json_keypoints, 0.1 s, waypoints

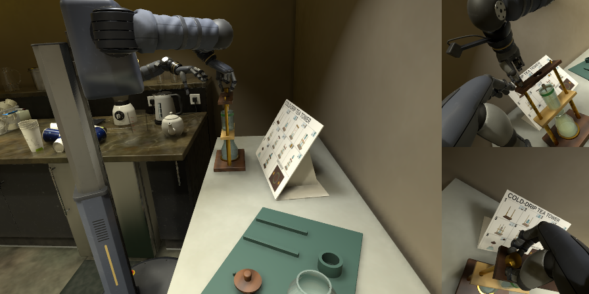R 509 116 1182, 1 -1 -100, 76 -65 2, 19, tips 14 30 124, 24 63 125, 5 65 125, -10 43 56, -22 42 51. L 405 257 1191, 20 -52 -83, -53 65 -54, 96, tips 15 12 123, 21 -106 124, 4 -106 125, -13 -107 122, -28 -104 102. Camera 28 -992 1383, 34 86 -37, 92 -39 -7
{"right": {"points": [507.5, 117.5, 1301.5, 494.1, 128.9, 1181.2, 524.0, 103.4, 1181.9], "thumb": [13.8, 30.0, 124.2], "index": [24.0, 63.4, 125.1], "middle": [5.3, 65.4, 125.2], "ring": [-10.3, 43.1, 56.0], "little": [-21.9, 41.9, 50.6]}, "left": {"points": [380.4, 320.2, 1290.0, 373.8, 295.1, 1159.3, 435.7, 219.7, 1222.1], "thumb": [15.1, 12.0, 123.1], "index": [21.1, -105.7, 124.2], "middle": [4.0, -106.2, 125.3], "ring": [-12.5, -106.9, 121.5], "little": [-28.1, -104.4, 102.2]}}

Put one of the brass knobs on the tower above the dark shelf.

{"right": {"points": [507.1, 117.6, 1299.2, 489.8, 131.6, 1179.0, 525.5, 101.2, 1179.5], "thumb": [14.6, 25.2, 124.2], "index": [24.1, 67.4, 125.1], "middle": [5.4, 69.1, 125.3], "ring": [-10.4, 43.4, 55.9], "little": [-21.2, 41.0, 52.3]}, "left": {"points": [380.8, 318.9, 1290.5, 374.2, 293.7, 1159.8, 436.1, 218.4, 1222.6]}}
